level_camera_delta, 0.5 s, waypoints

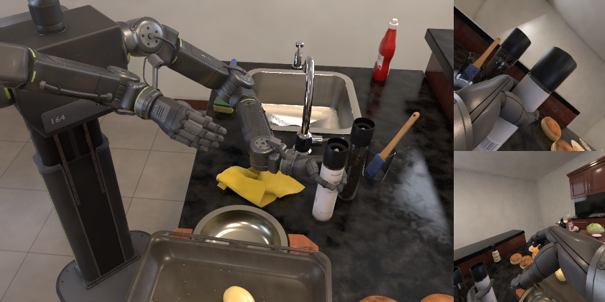R -27 472 630, 87 49 11, 29 -30 -91, 74, tips 12 -4 104, 18 83 106, 3 83 106, -10 83 102, -24 83 88. L 248 657 656, 41 6 -91, -91 12 -40, 11, tips 13 -25 103, 18 -54 104, 3 -44 104, -10 -48 101, -23 -58 91. Camera 795, 0 65 76, 100 0 0

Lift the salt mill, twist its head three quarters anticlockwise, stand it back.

R500500500500500500499t500500500i500500500m500500500r500500500l500500500 L499502501500500500506t500504500i500497500m500496500r500496500l500496500
